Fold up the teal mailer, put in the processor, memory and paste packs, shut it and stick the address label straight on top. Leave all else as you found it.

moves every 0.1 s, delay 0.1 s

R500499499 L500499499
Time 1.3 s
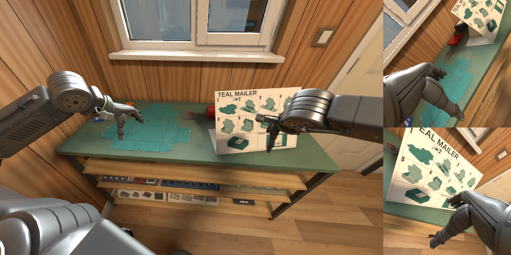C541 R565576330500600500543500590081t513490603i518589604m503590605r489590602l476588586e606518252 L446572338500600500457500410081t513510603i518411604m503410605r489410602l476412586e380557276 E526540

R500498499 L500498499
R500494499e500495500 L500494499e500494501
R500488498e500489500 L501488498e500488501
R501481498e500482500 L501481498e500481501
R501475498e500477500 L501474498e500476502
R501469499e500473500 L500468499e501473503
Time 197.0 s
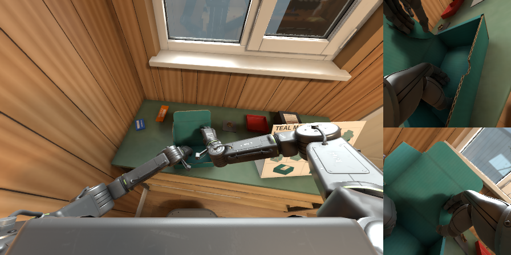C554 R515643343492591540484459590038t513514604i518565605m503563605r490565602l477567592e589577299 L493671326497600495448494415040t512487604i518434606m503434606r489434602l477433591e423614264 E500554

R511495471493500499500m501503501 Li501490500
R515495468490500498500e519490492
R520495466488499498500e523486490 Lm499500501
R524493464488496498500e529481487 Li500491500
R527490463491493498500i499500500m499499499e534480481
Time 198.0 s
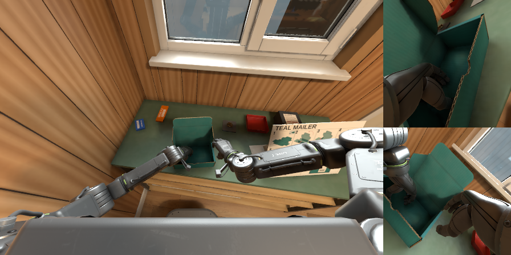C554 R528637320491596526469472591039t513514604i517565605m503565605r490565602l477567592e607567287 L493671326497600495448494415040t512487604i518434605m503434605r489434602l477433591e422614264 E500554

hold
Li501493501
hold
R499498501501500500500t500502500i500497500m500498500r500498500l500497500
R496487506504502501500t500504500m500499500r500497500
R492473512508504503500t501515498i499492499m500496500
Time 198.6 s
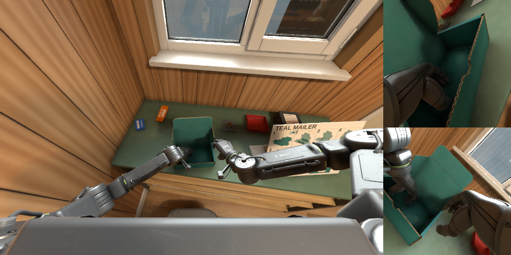C554 R529636320491596526468472591037t513515604i518563605m503564605r490564602l477566592e608567287 L493671326497600495448494415040t512487604i518434605m503435605r489434602l477433591e422614264 E500554

R488459519513505504500t500502500i500499500m501500500 Li500493501
R486449524516506505500t501511498i500494499m500496500e493493510
R484443528518507505500t500494501i500503500m500499500e489491515
R483442532518508504500e488496515
R483449538513507503500e486497515 Li501494501m500501501
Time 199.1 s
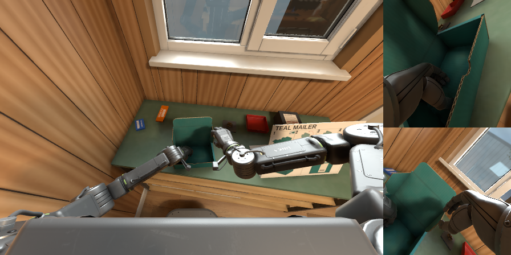C554 R523617330488588546478452585028t513520604i518560605m503561605r490563602l477565592e605565291 L493671326497600495448494415040t512487604i518434605m503435605r489434602l477433591e422614264 E500554

R484458545508507502500
R486470549503506501500m500501500
R487480549499505500500
R490498538494503499500
R494514524490502499500e487497511
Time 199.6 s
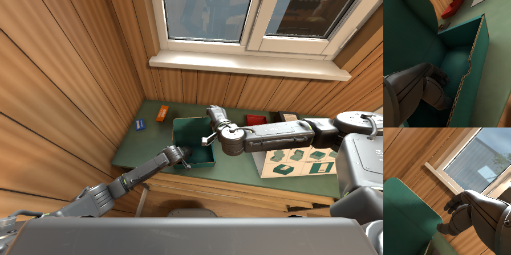C554 R518605346491585552485447584032t513517605i518562605m503562605r490563602l477565592e600563296 L493671326497600495448494415039t512487604i518435606m503435605r489434602l477433591e423614264 E500554

R497526511488501498500e490502507
R499529504489501498500e493503505 Li500494500
R499522501492500499500
hold
Lm500500501
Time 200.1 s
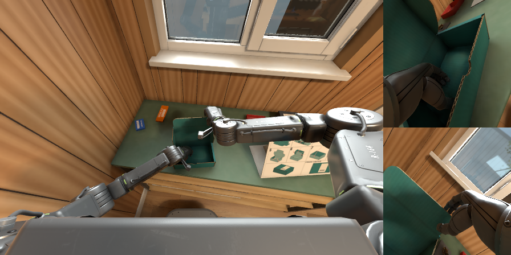C554 R517614350493591540485459590032t513517605i518562605m503562605r490563602l477565592e596563299 L493671326497600495448494415039t512487604i518435605m503435605r489434602l477433591e423614264 E500554

Li500494501
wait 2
Rt500505500i500496500m500496500r500496500l500494500
Lm500500501
Rt500505500i500496500m500496500r500496500l500494500 Li500495501
Rt500504500i500496500m500496500r500496500l500495500
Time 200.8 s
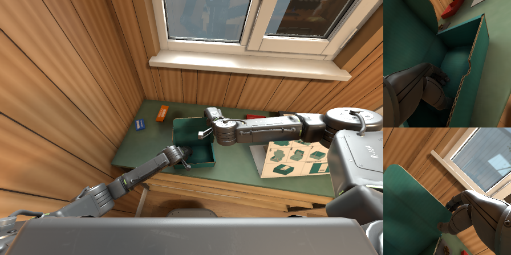C554 R517614350493592539485460591026t513520605i518559605m503559605r490560602l476560592e596563299 L493671326497600495448494415039t512487604i518434605m503435605r489434602l477433591e423614264 E500554

Rt500504500m500496500r500496500l500495500
Rt499504500i500496500m500496500r500496500l501495500
Rt499504500i500496500m500496500r500496500l501495500
Rt500504500i500496500m500496500r500496500l500495500 Lm500499501
Rt500505500i500496500m500496500r500496500l500495500
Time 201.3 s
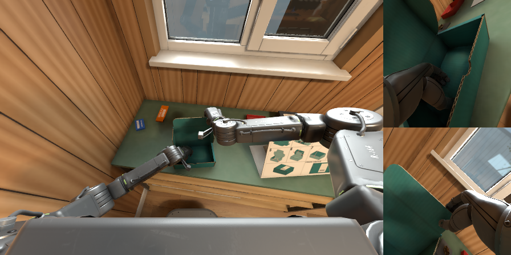C554 R517614350493592539485460591014t512526605i517553605m503553605r490554602l477552592e596563299 L493671326497600495448494415039t512487604i518435606m503435605r489434602l477433591e422614264 E500554

Rt500505500i500496500m500496500r500496500l500495500
Rt500505500i500496500m500495500r500496500l500495500
Rt500505500i500496500m500495500r500496500
Ri500496500m500495500r500496500
Rt500502499i500499500m500497500r500495500l500499500
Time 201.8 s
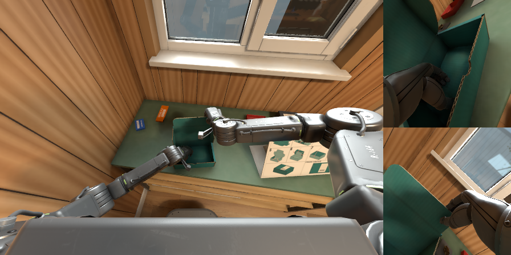C554 R517614350493592539485460591002t513532605i518548605m503546605r490547602l477544592e596563299 L493671326497600495448494415039t512487604i518435606m503435605r489434602l477433591e422614264 E500554

Rt501515494i500494497m500498498r500495500
R500501500t503528486i499487494m501495496r500497499 Li500496500
Rt505535479i499483492m501492495r501495498
Rt505533481r501494497
Ri500483492
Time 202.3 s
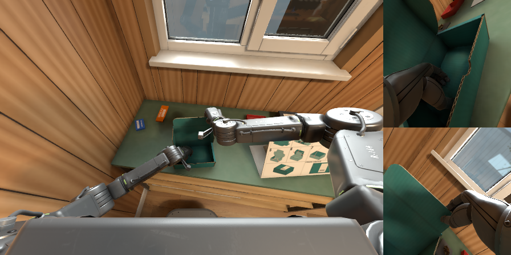C554 R517615350493592539485461591000t513535604i517546605m504545605r489545603l477544592e596563299 L493671326497600495448494415039t512487604i518435605m503435605r489434602l477433591e423614264 E500554

Rt505531482
Lm499499501
Rr501493497
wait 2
R501500497504501500500 Li500497501
R501501490511501502500
R502502485518501503500
R502504483523500504500 Lm500499501
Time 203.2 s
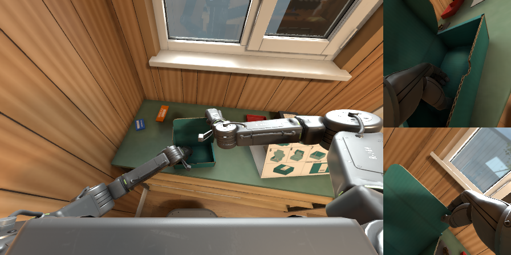C554 R517615348492588547485453587000t513536604i515546605m504545605r489545603l477544592e597566298 L493671326497600495448494415040t512487604i517434605m503435605r489434602l477433591e423614264 E500554

R501505485525500504500e502533484 Li500497501
R501506487526500504500t504530482r501492496e501538481
R501508489526500505500e500540478
R501511490526500505500e498541476
R501514490526500505500e495541475 Li500498501m500499501
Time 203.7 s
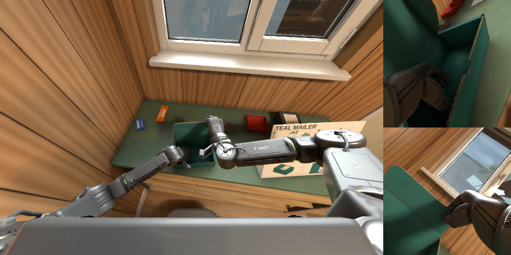C554 R518616344488567573489426566000t512536604i515547605m504546605r489545603l477544592e597579291 L493671326497600495448494415040t512487604i518434605m503434605r489434602l477433591e423614264 E500554

R501517490526500504500e493541474
R501519492525500504500t504529483i501482491m500491495e490542472
R501522493524500504500e487541471 Lm500500501
R501524496522500504500e485539472 Li501499501
R500525498521500504500t503527485i498483492m501490495r502490495e482537473
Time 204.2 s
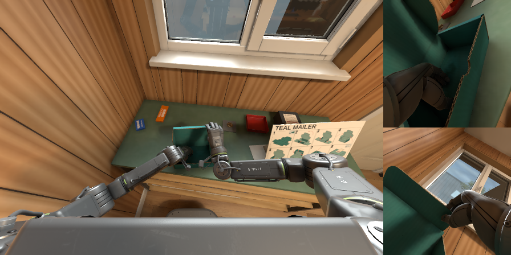C554 R518620341485538591493408538000t513537603i519547605m503546605r489546603l477544592e594595281 L493671326497600495448494415040t512487604i517434606m503434605r489434602l477433591e423614265 E500554

R500524500519500503500e479534475 Li501499501
R499523502519500503500e476533475
R499521503517500503500t504529484i498485493r502492496e474531476 Li500499500m500500501
R499520503515500503500e473528477
R500514500t504530482e482521477 Li500499500
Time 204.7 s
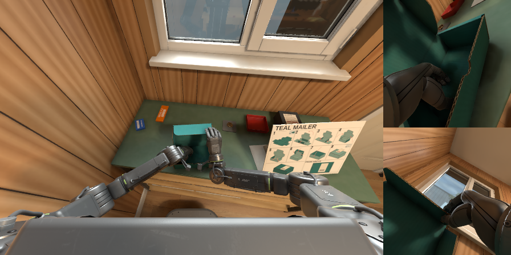C554 R518626342484512598498401512000t513535604i520545604m504545604r490545602l477544592e586607271 L493671326497600495448494415039t512487604i518434606m503435605r489434602l477433591e422614264 E500554

R499502495500500500500i497487494r501494497e497513475
R500495492495500499500e507506477 Li500499500
R499494494
R499497497t503532482i493490495m499493497r500495497 Lm500499501
hold
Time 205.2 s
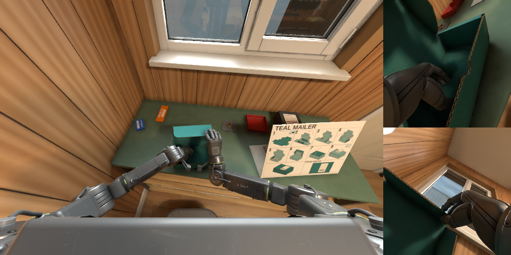C554 R518626340484513598497401513000t514534604i524544604m504544604r490544601l477544592e585610264 L493671326497600495448494415039t512487604i518435605m503435605r489434602l477433591e422614264 E500554

Ri495488494
Rt505530482i498485493 Li500500501
hold
R500499499497500500500t502516493i498493497m501496498r501497499
R501495497493500500500t501500500i503499500m500499500r500499500e508500491
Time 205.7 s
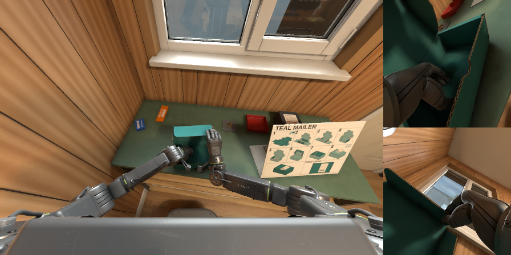C554 R518626339484514598497401513000t512535604i516545604m502546604r490545601l477544592e586610264 L493671326497600495448494415039t512487604i518434605m503435605r489434602l477433591e423614264 E500554

R501491494489500499500t500499500i504501500m500501500r500501500l500501500e512500483
R500487492486500498500t500499500i502502500m500502500r500502500l500502500e515499480
R500484486484500498500t500499500i501502500m500502500r500503500l500503500
R500481477483500498500t500498500i501502500m500503500r500503500l500504500 Lm500498501
R503482471482500497500t500491500i500509500m500508500r500508500l500509500
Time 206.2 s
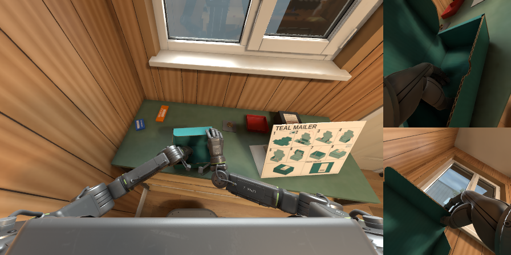C554 R518621335485532594495405532004t512532604i520549605m502549605r490549602l477547592e592609256 L493671326497600495448494415039t512487604i518435605m503435605r489434602l477433591e423614264 E500554

R507485468481499497500t500485500i500515500m500512500r500511500l500516500
R510492471478498496500t500483500i499517500m501513500r500515500l500515501
R514500477477497496500i498510500m501510500l500511500
R516506482475497495500i498502500l501506499
R517510485475497495500
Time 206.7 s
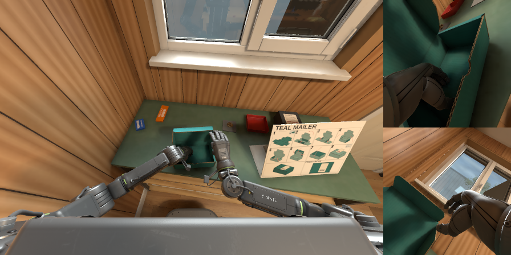C554 R523619324485559580489419558039t512514605i518566605m503565605r490565602l477565592e602603250 L493671326497600495448494415039t512487604i518435605m503435605r489434602l477433591e422614264 E500554

R518511487475497495500l500502500e524475502
R518511488475498496500
R515509490479498496500
R509506494
Lm501497501
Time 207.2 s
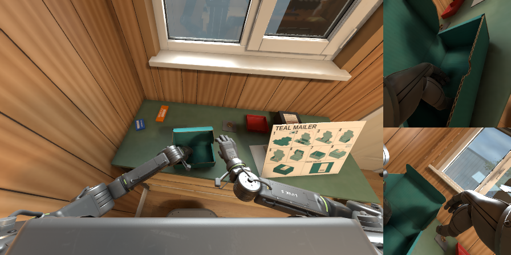C554 R529624319487580558483441579039t512513604i518565605m503565605r490566602l477567592e610594250 L493671326497600495448494415039t512487604i518435605m503435605r489434602l477433591e422614264 E500554

hold
R500500500499500500500
Lm500497501
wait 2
R506491509498500499500 L497499497i500501501
R514481519496501499500 L497487497498500502500
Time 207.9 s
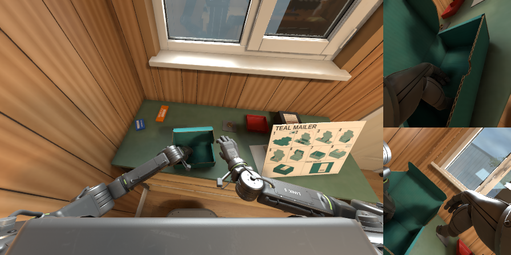C554 R530624318487582556483442580039t512513604i518565605m503565605r490566602l477567592e611593251 L493671326497600495448494415039t512487604i518435605m503435605r489434602l477433591e422614264 E500554

R523469530493501499500 L496473498500500501500
R529461536491502498500 L496459499504500498500i500501499m500501499
R531456538491502498500 L494449496508500496500m500502499
R531456537491502498500 L491445491510499494500
R527461533492501499500 L489454474509499494500m500501500
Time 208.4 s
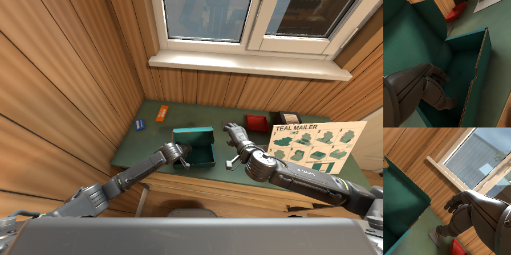C554 R538614329490587549483450585039t512513604i518565605m503565605r490566602l477567592e616583256 L491661325498600497448496415040t512487604i518436605m504434605r489434602l477433591e418612263 E500554

R521468527494501499500 L486467457507499496500
R514479517 L479481446504497498500e468493460
R507488508 L472488449502493499500
L463491475501487499500
R500498500 L456490505501481500500
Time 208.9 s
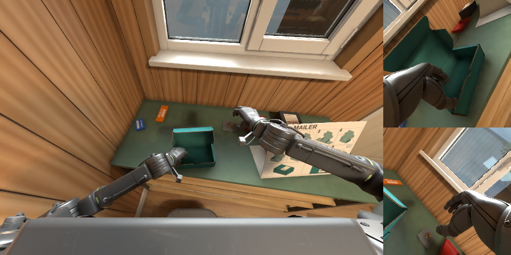C554 R547602339492590542483457589039t512513604i518565605m503565605r490566602l477567592e620573261 L484648310503600507452507412039t512487604i518435605m504435605r489434602l477433591e405609248 E500554

L452489530502478500500
L451488543502476500500
L451488549502476500500
L451488550502476500500
L450487551503475500500e499495517
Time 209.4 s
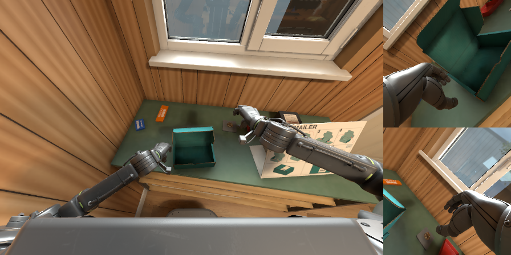C554 R547602339492590542483457589039t512513604i518565605m503565605r490566602l477567592e620573261 L466644322501600509480509402039t512487604i518435605m504435605r489434602l477433591e401606249 E500554

L450488550503475500500
L451487551503475500500
L451488551502475501500
L452488552502476501500
L454488554502478500500
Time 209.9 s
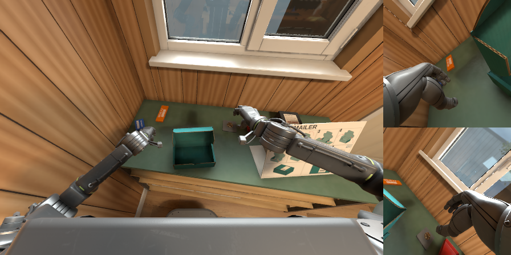C554 R547602339492590542483457589039t512513604i518565605m503565605r490566602l477567592e620574261 L448640340498599511510511401039t512487604i518435605m504435605r489434602l477433591e402605255 E500554

L459490557502482500500
L465492560502486500500
L472495562
L477496561
L483497554501498501500e517485540
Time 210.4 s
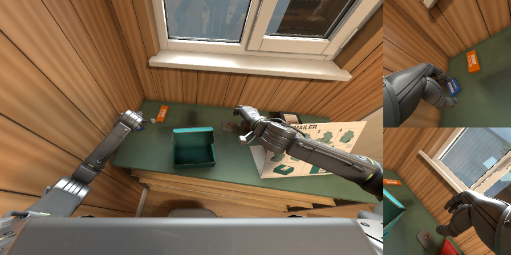C554 R547602339492590542483457589039t512513604i518565605m503565605r490566602l477567592e620573261 L432636366496599512533512407039t512487604i518435605m504435605r489434602l477433591e409603272 E500554

L488498543
L493498528
hold
hold
hold
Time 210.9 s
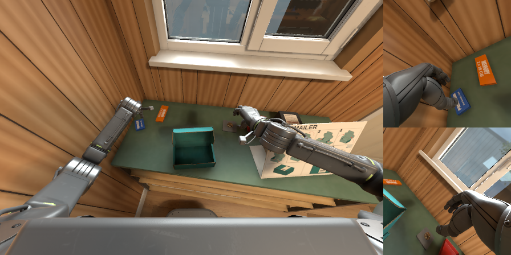C554 R547602339492590542483457589039t512513604i518565605m503565605r490566602l477567592e620573260 L428636379495599512534513407039t512487604i518435605m504435605r489434602l477433591e412599280 E500554

hold
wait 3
R500499498 L499499498
hold
hold
hold
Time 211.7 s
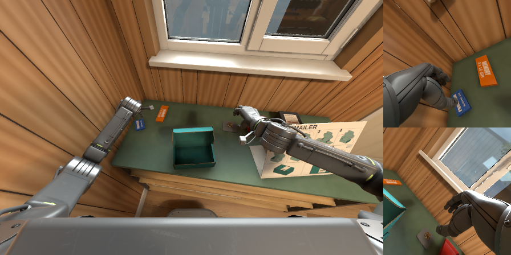C554 R547602339492590542483457589039t512513604i518565605m503565605r490566602l477567592e620573261 L427636379495599512534513407039t512487604i518435605m504435605r489434602l477433591e413599280 E500554

hold
R500502499 L500502499
R500508499e500506503 L500508499e500508501
R500517499e500516503 L500517499e500518501
R500526499e500525502 L500526499e500526501
R500532499e499531501 L500531499e501530500
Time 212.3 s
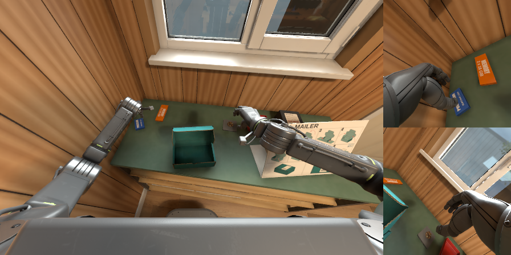C554 R547602339492590542483457589039t512513604i518565605m503565605r490566602l477567592e620572261 L427636379495599512534513407039t512487604i518435605m504435605r489434602l477433591e413598280 E500554

R500533499e499532501 L500533499e502531500
R500531499e499531501 L500530499e501530500
R500523498e500527502 L500523499e500527501
hold
R500505499
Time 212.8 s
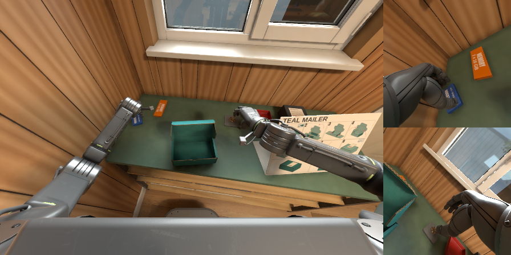C554 R547602338492590542483457589039t512513604i518565605m503565605r490566602l477567592e620572261 L427636379495599512534513407039t512487604i518435605m504435605r489434602l477433591e413598280 E500554

hold
R499501499
hold
hold
hold
